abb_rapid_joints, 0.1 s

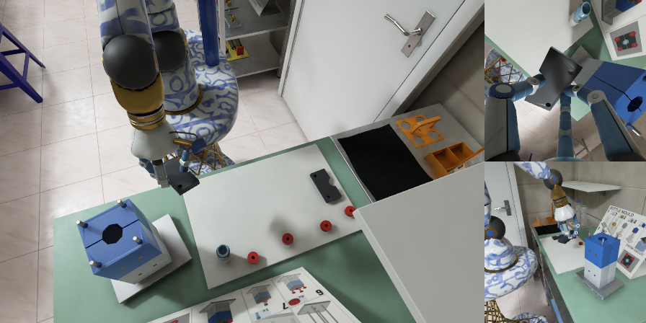R joints -2 -8 -13 134 -4 38 58, 394 -75 1035, 27 -7 -96, 38 -91 17, 20, tips 0 -42 146, 4 4 145, -6 4 145. Torso joints 539. Base. Camera 671 -16 1535, -46 19 -87, 33 94 3
MoveAbsJ [-2.1,-8.1,-13.2,134.1,-4.4,37.7,58.0], vmax, fine, tool0;
g_MoveTo 20.4;
Set_thumb [0.0,-42.2,145.7];
Set_index [4.1,3.9,145.2];
Set_middle [-5.6,3.7,144.7];
Set_torso [539.1];
Set_base [0.0,0.0,0.0];

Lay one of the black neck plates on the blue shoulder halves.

MoveAbsJ [3.0,-8.3,-13.4,126.7,-2.6,45.0,76.9], vmax, fine, tool0;
g_MoveTo 31.6;
Set_thumb [0.0,-8.9,133.9];
Set_index [-28.5,-16.4,112.3];
Set_middle [26.0,-15.2,113.0];
Set_base [-0.1,0.0,0.0];
